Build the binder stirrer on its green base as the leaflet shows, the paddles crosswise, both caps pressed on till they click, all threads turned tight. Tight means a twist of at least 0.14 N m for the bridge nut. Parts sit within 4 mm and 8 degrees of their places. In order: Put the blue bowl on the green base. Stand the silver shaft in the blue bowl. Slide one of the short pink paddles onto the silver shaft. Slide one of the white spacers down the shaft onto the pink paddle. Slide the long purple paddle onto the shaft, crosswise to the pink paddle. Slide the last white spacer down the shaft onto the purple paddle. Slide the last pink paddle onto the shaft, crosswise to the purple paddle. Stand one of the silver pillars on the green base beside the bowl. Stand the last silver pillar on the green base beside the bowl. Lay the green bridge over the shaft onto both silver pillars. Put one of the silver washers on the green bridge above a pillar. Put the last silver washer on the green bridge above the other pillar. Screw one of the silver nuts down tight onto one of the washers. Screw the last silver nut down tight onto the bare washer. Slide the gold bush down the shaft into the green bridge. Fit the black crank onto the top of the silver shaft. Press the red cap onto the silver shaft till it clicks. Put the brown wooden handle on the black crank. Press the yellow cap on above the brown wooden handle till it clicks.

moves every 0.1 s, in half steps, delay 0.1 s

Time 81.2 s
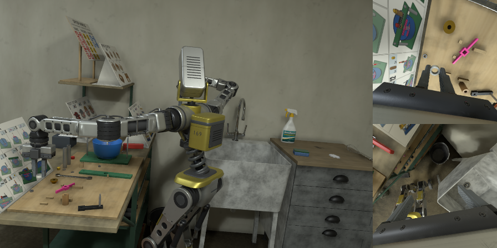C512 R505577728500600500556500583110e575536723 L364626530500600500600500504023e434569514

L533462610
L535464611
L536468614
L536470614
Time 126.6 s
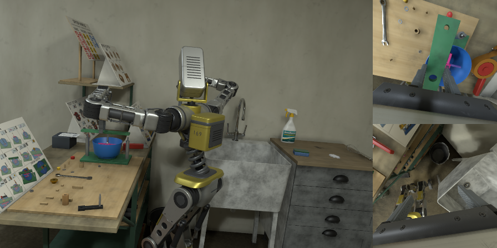C512 R504577728500600500556500583110e575536723 L395603631500600500496500600039e406559561

hold
hold
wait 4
L500498514
L500498529
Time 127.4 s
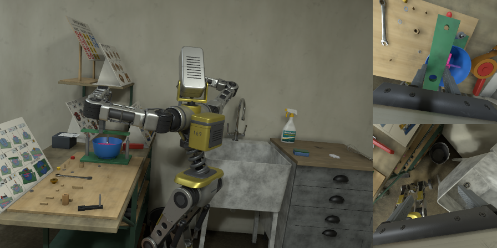C512 R505577728500600500556500583110e575536723 L395603632500600500496500600039e406559561

L501500542
L499502548
L498508545
L499514536
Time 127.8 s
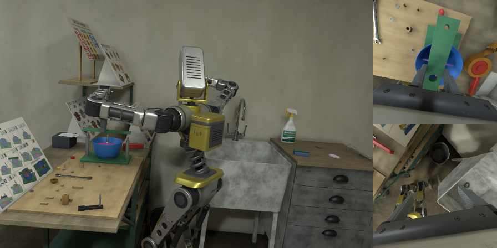C512 R505577728500600500556500583110e575536723 L395603641500600500496500600039e405558569

L501520520
L501522506
L500514500
hold
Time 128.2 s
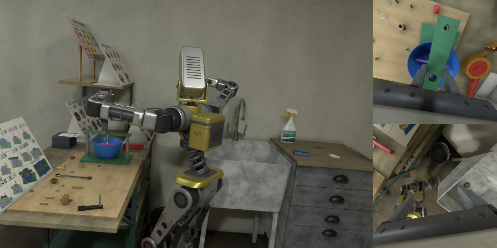C512 R505577728500600500556500583110e575536723 L395608644500600500496500600039e404560573

hold
L501510498
L501522498
L501518498
L500504500
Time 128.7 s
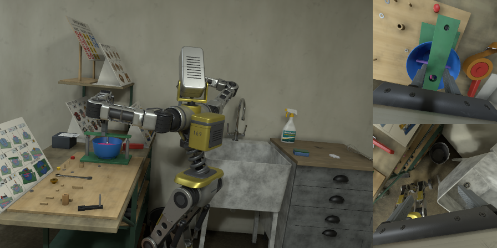C512 R505577728500600500556500583110e575536723 L395611644500600500496500600039e404562573

hold
hold
L500506500
L500516500
L501520498
